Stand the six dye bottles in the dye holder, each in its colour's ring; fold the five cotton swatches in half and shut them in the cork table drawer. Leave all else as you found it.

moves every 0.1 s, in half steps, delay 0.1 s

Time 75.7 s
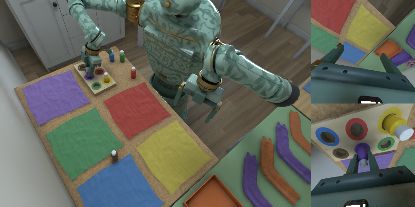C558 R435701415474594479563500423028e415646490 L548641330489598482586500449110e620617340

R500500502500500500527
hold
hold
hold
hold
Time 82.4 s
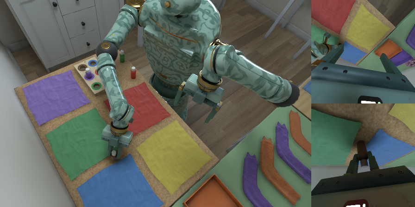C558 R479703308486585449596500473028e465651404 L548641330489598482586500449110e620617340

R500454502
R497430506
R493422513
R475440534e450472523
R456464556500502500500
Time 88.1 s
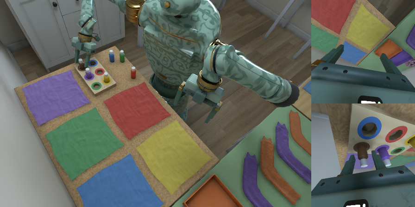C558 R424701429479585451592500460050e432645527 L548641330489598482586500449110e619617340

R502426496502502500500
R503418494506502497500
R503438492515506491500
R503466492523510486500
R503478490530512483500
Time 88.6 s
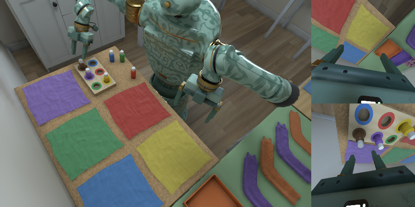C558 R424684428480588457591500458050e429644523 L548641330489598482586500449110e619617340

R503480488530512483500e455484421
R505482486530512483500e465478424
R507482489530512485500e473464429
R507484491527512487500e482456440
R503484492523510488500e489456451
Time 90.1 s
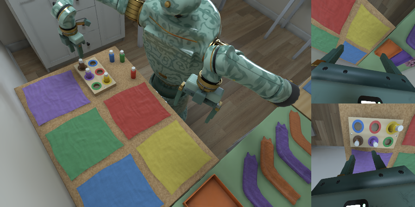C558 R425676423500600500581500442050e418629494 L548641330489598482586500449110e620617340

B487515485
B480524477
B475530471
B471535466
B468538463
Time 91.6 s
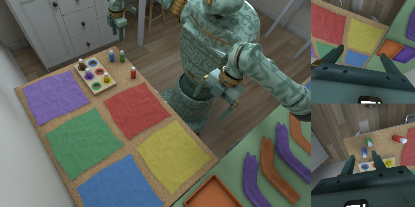C558 R470676459500600500563500422050e482629530 L564641336485598486570500428110e635617327

hold
hold
hold
hold
R504502498500508500500
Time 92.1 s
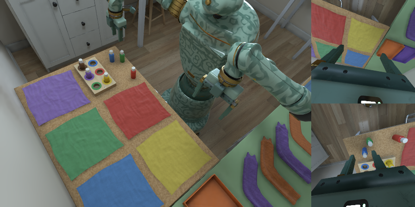C558 R470676459500600500563500422050e481629530 L563641336485598486570500428110e635617327

R509508495500516500500
R511512491500524500500
R513516489500532500500
R515516489500534500500
R515516489498532500500
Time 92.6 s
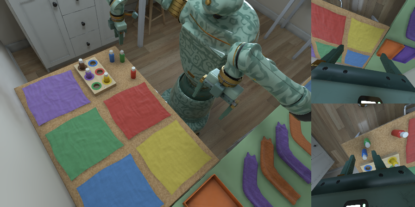C558 R472679457500600501545500411050e480630528 L563641336485598486570500428110e635617327

R515516491498532500500
R513516491500532500500
R513520491500526500500
R511526493500518500500
R506532497500510500500
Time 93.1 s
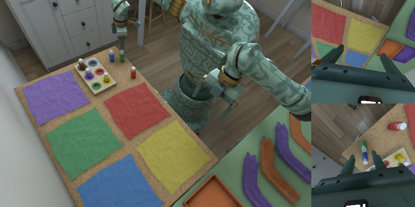C558 R476685454500600500518500402050e479633526 L563641336485598486570500428110e635617327

R502532500
R500518500
hold
R502500500
hold
R500504502
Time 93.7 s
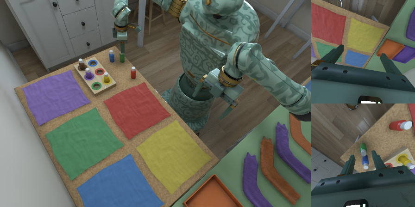C558 R476690454500600500516500401050e478634526 L563641336485598486570500428110e635617327

R500524500
R500548500
R500560500
R500558500
R500534500
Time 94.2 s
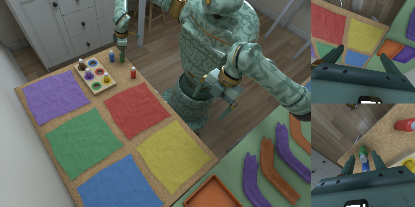C558 R476701454500600501516501401050e478638525 L563641336485598486570500428110e635617327

R500510500
hold
hold
R500500500498500500496
hold
R502498500500500500496
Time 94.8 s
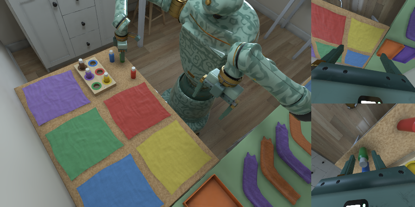C558 R476704454500600500516500401046e478640525 L563641336485598486570500428110e635617327

hold
R500498500500500500496
hold
R502500502500500500496
hold
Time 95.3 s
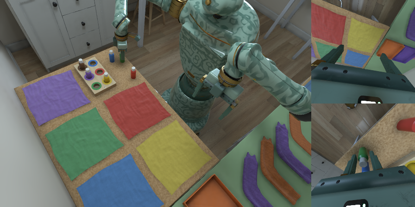C558 R476703454500600500516500401038e478640525 L563641336485598486570500428110e635617327

R500498500500500500496
R500498500
R500500500500500500496
hold
R502500500500500500496
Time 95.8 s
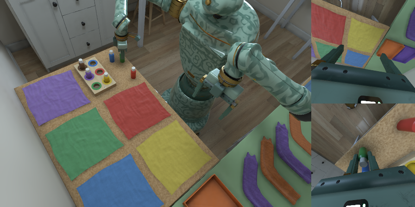C558 R476703454500600500516500401028e478640525 L563641336485598486570500428110e635617327

hold
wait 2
R500478502
R500454502
R502432500
R502418500e504464500
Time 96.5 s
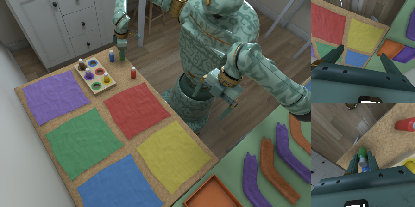C558 R476697454500600500516500401028e478637526 L563641336485598486570500428110e635617327

R500410500
R498414496
R488428475
R477448452
R468474433
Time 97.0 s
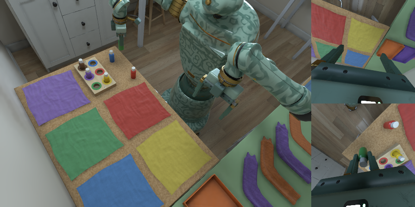C558 R475677451500600500516500401028e478629523 L563640337485598486570500428110e635617327

R463492424
R461500424
R459500422
R459500422
R461500422
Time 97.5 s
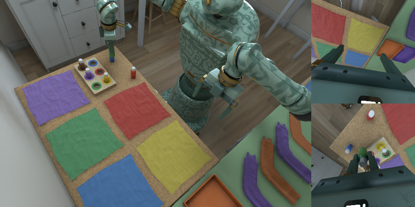C558 R464673431501600501516501401028e474624502 L563641337485598486570500428110e635617327

R461500422
R461502424
R459504424
R461514426
R471540445
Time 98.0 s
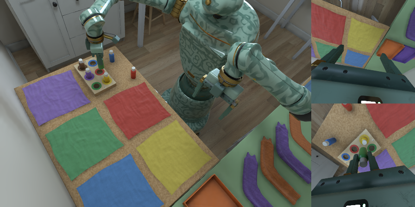C558 R454673410501600500516500401028e476623478 L563641336485598486570500428110e635617327

R483566466
R491574487
R496568498
R500554502
R500538502
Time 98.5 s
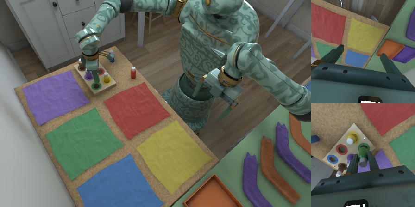C558 R449689401500600500516500401028e476632468 L563641336485598486570500428110e635617327

R500518502
hold
hold
R496498498
R490500497
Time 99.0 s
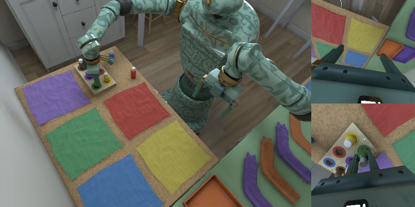C558 R449694401500600500516500401028e476635468 L563641336485598486570500428110e635617327

R492502497
R496506500
R498514500
R500524500
R500526500
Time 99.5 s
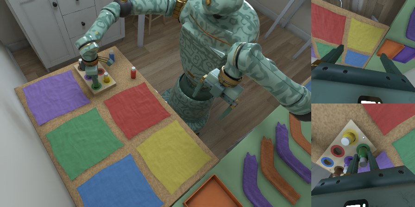C558 R447696401500600500516500401028e476636466 L563641336485598486570500428110e635617327

R502522502
R502510500
hold
hold
hold
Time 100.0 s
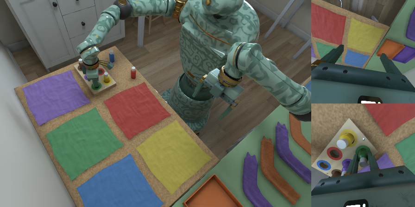C558 R447701400500600500516500401028e476639466 L563641336485598486570500428110e635617327

R500498502500500500522
hold
hold
R502500500
hold
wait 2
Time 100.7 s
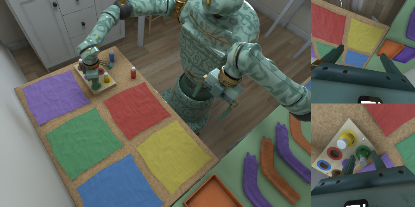C558 R447701400500600500516500401050e476639466 L563641336485598486570500428110e635617327

R500476502
R500450502
R502428502
R503416506
R509428529500502500500
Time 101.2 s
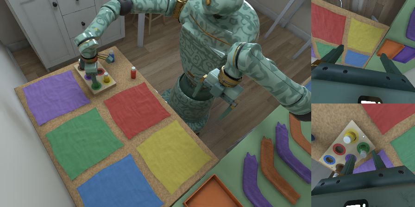C558 R447689401500600500516500401050e477634466 L563641336485598486570500428110e635617327

R516448558500504500500
R521472578500506500500
R524492589500506498500
R523502591500506498500
R525502591500506500500
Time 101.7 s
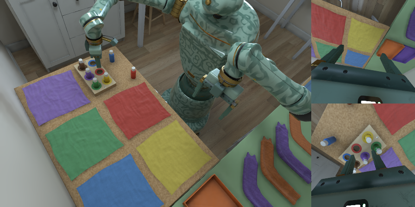C558 R452680419500600500512500401050e474626485 L563641336485598486570500428110e635617327

R525502591500506500500
R525502591502506498500
R525502593502506498500
R524506589500506498500
R519522572500506498500
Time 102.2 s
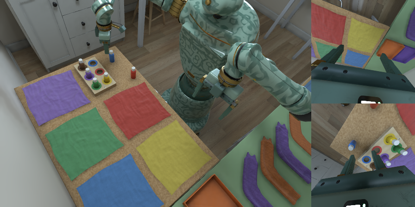C558 R459681443500600499506500400050e475628511 L563641336485598486570500428110e635617327

R513536550
R508540525502502500500
R503536508
R502520502
hold
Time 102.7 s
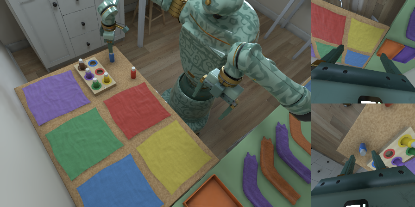C558 R462689452500600500504500400050e477633522 L563641336485598486570500428110e635617327

hold
hold
R498526500
R498552500
R500562502
R500556502
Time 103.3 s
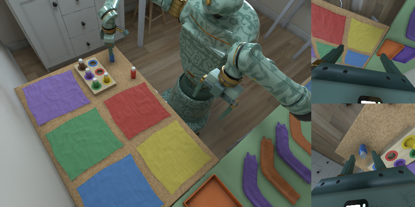C558 R461695452500600500504500400050e477636522 L563641336485598486570500428110e635617327

R500534502
hold
R502500500
hold
R500498500500500500496
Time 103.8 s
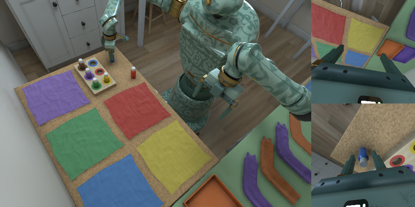C558 R461704452500600500504500400050e476639522 L563641336485598486570500428110e635617327

hold
R500498500500500500496
hold
R502500502500500500496
hold
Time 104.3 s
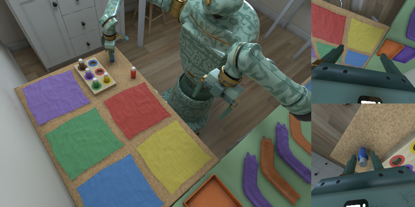C558 R461703452500600500504500400042e476639522 L563641336485598486570500428110e635617327

R500498500500500500496
R500498500
R502498500500500500496
hold
R500500500500500500496
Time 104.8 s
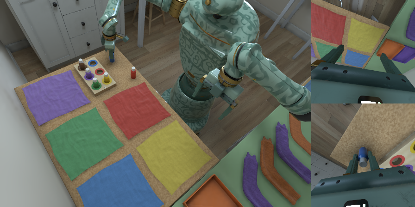C558 R461703452500600500504500400030e476639522 L563641336485598486570500428110e635617327

hold
R500500500500500500496
hold
hold
R500478502
R500456500
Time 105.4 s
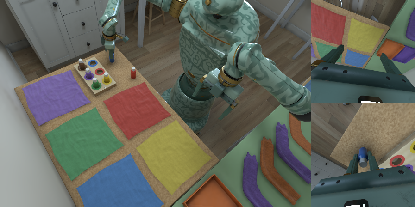C558 R461703452500600500504500400028e476639522 L563641336485598486570500428110e635617327

R492436495
R479430488
R456452476
R433476465
R423494460
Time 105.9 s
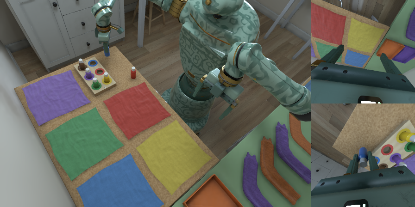C558 R454689448501600500504500400028e476633518 L563641337485598486570500428110e635617327

R425500461
R435506466
R448516473
R471526485
R490530495
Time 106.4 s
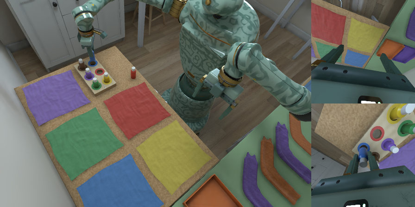C558 R436691439501600500504500400028e472632502 L563641336485598486570500428110e635617327

R498518502
R502506502
hold
hold
R502502502
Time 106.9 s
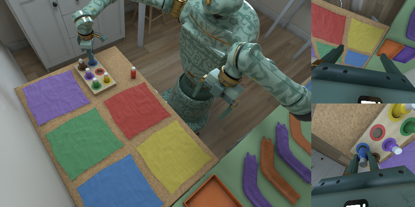C558 R436694439500600500504500400028e472634501 L563641336485598486570500428110e635617327

R502506502
R502514502
R502524502
R502526502
R502522500
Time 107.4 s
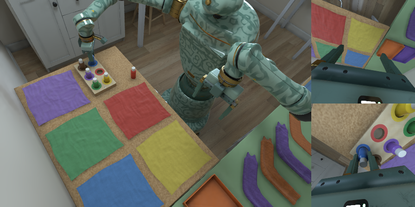C558 R436699440500600500504500400028e472637502 L563641336485598486570500428110e635617327

R502512500
hold
hold
R500498500
R500498500500500500522
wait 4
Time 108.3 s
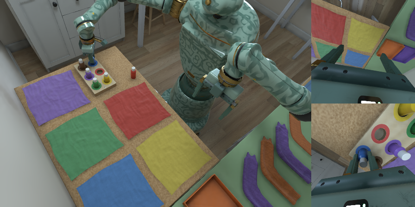C558 R436701439500600500504500400028e472638501 L563641336485598486570500428110e635617327

hold
hold
hold
hold
hold
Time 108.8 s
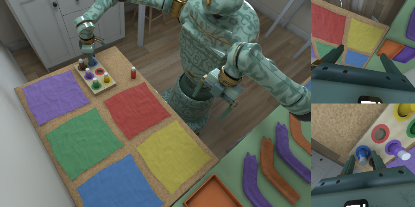C558 R436701439500600500504500400050e472638501 L563641336485598486570500428110e635617327

hold
R502476502
R502448500
R502422500
R510412499
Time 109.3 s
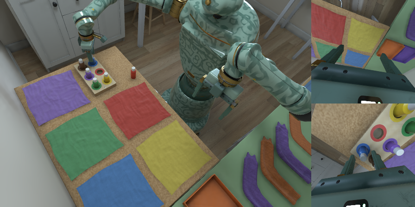C558 R436694439500600500504500400050e472635502 L563641336485598486570500428110e635617327

R539428492500498500500
R570452483500494500500
R587480478500494500500
R595494475500494500500
R597502475500494498500
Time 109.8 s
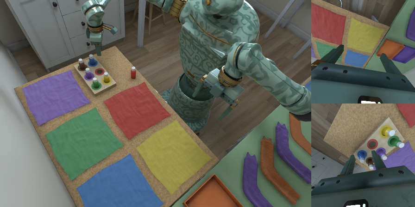C558 R452680435499600500507500400050e473627504 L563641336485598486570500428110e635617327

R599502475500494498500
R599504475500494498500
R599502475500494498500
R601502474500494498500
R595506475498494498500
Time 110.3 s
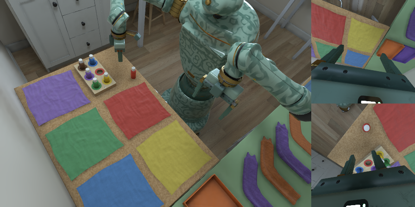C558 R481680428499600501514501401050e473627499 L563641336485598486570500428110e635617327

R578520481
R555534487500498498500
R529540491
R510538497
R504522500
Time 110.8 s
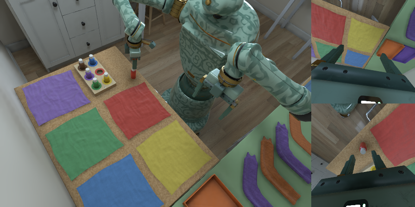C558 R494688424500600501516501401050e472630493 L563641336485598486570500428110e635617327

hold
hold
hold
R498526502
R498554502
R500562500
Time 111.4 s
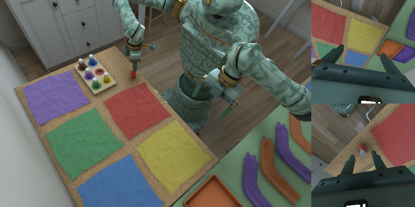C558 R494692424500600500516500401050e472633493 L563641336485598486570500428110e635617327

R500556500
R500534502
hold
hold
hold
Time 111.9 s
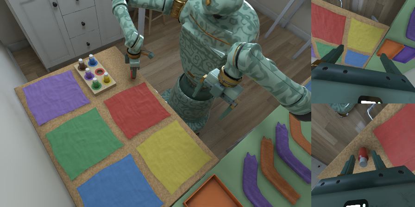C558 R494703425500600500516500401050e471639492 L563641336485598486570500428110e635617327

R500500500500498500496
hold
R502498500500500500496
R502498500
R502498500500500502496
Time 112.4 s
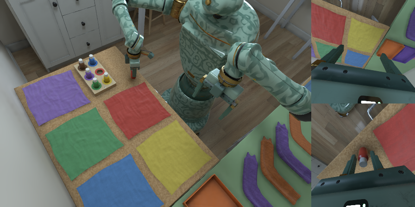C558 R494703425500600500516500401042e471639492 L563641336485598486570500428110e635617327

hold
R500498500500500500496
hold
R500500502498500500496
hold
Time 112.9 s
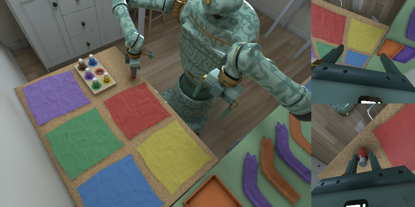C558 R494703424500600500516500401030e471639492 L563641336485598486570500428110e635617327

R502500500500500500496
R502498500
hold
hold
R500500500500500500496
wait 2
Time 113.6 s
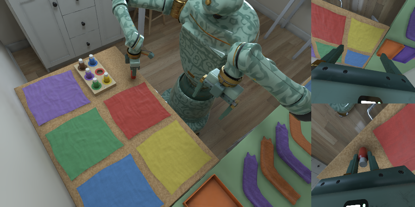C558 R494703424500600500516500401028e471639492 L563641336485598486570500428110e635617327

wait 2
R500478502
R500456502
R492438503
R478430504
R451450507
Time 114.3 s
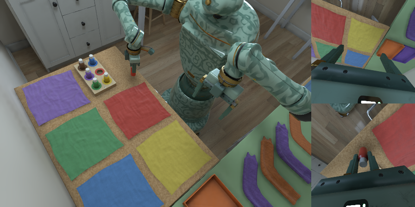C558 R493695425500600500516500401028e472635493 L563641336485598486570500428110e635617327

R428478513
R416494514
R414498514
R416500512
R415500508
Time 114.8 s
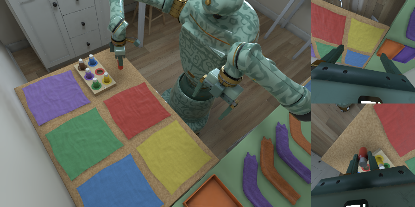C558 R474689428501600500516500401028e472631499 L563641336485598486570500428110e635617327

R416500496
R419500486
R433506481
R445514483
R469524489
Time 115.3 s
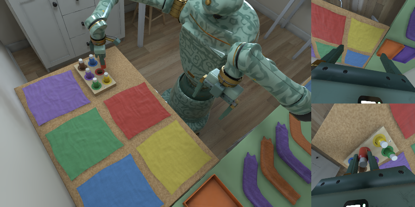C558 R452689426501600500516500401028e472631495 L563641336485598486570500428110e635617327

R490528495
R502518498
R502504500
hold
hold
